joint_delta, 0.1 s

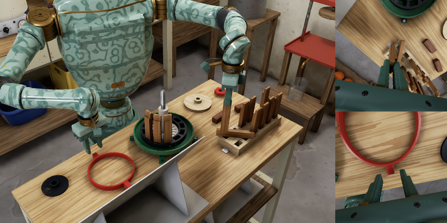R joints 73 41 -79 107 -145 110 8, 455 -181 58, 0 0 -100, 35 -94 0, 38. L joints 101 35 -82 69 131 -123 -49, 595 264 229, 0 0 -100, -81 58 0, 9. Torso joints 315. Base. Camera 1391 -282 921, -73 30 -61, 39 92 -1

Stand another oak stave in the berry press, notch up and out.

R500500500500500500500500 L500488534543530448361491 B500500500
